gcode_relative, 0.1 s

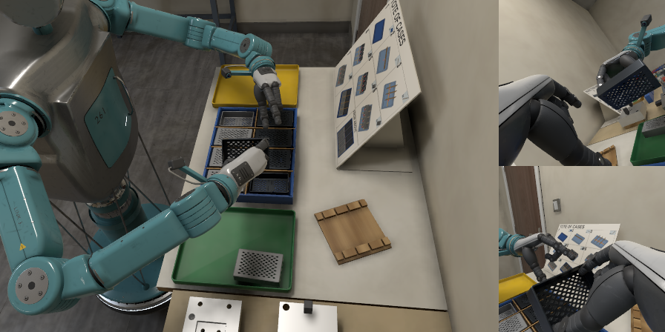R 528 -160 191, -12 78 -61, 87 38 31, 50, tips 15 -2 125, 20 90 127, 5 36 74. L 570 -44 179, 17 -72 -67, -36 59 -72, 60, tips 15 4 124, 15 -97 126, 6 -44 74. Base. Camera 647 -716 826, -13 63 -76, 99 11 -8

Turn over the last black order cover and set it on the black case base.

T1 G91 G1 X6.0 Y11.6 Z6.9 A3.6 B0.3 C0.5 S58.8
T2 G91 G1 X0.7 Y5.1 Z7.9 A-3.5 B-1.5 C-0.4 S59.0
